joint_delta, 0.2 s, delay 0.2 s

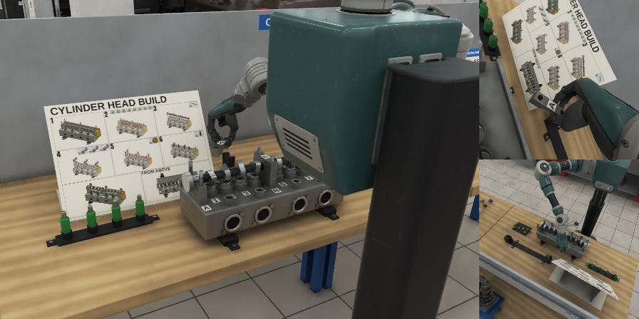R joints 98 35 -126 97 -128 32 -130, 599 -66 166, 10 -11 -99, 80 60 1, 14, tips 15 32 124, 24 61 126, 6 61 125, -10 43 56, -22 42 50. Torso joints 848. Base. Camera -436 467 640, 79 -45 -42, -48 -88 3

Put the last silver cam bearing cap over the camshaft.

R500500500499502498498486t502523491i497488496m499490496r500500500l501499500 B489527501
